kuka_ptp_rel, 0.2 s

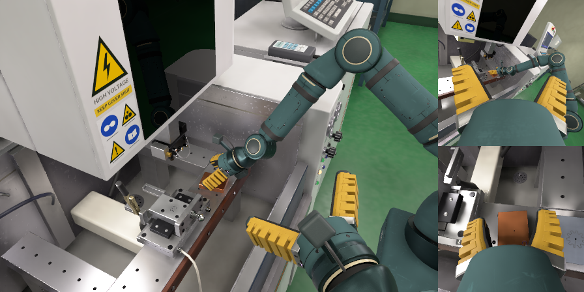R joints 6 50 8 105 16 -22 135, 679 -115 282, 72 19 -67, 26 -97 0, 70. L joints 38 -28 1 138 76 76 79, 350 237 679, 69 -72 -7, -66 -67 34, 87. Torso joints 112. Camera 298 544 1012, 36 -69 -63, -89 -46 -1

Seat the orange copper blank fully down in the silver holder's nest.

R: PTP_REL {A1 1.17, A2 1.88, A3 0.77, A4 -0.57, A5 -1.10, A6 -1.21, A7 0.00}
R: GRIP(69.3)
